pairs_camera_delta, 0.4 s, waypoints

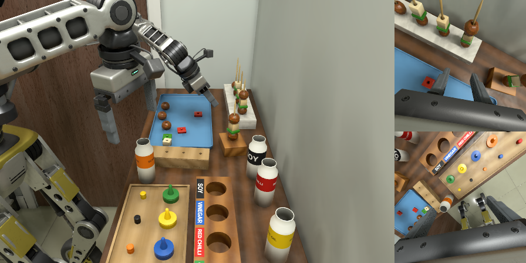R -125 -23 582, 3 80 60, -47 54 -69, 110. L 50 -109 1012, 56 61 56, 26 51 -82, 45. Base. Camera 551, 0 -85 -53

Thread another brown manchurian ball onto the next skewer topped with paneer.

R: position x=+0 y=+0 z=+0 | L: position x=-159 y=+51 z=+0 rotation rx=+0.1 ry=+7.4 rz=+5.2
